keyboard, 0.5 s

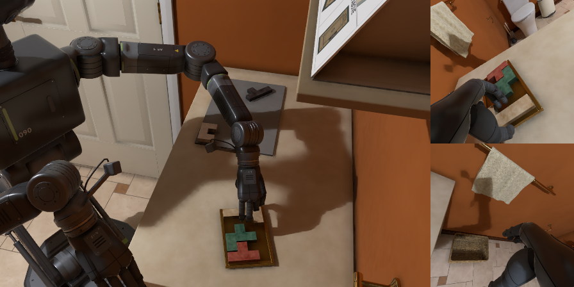R -179 712 382, 0 100 0, 75 0 -66, 96, tips 15 -12 123, 21 106 124, 4 106 125, -13 107 122, -28 104 102. L 81 939 707, 1 100 -4, -7 4 100, 39, tips 15 -19 125, 24 -74 126, 6 -73 126, -10 -40 66, -21 -39 59. Base. Camera 970, 0 69 72, 100 0 0

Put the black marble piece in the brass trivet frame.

L> d1 r24
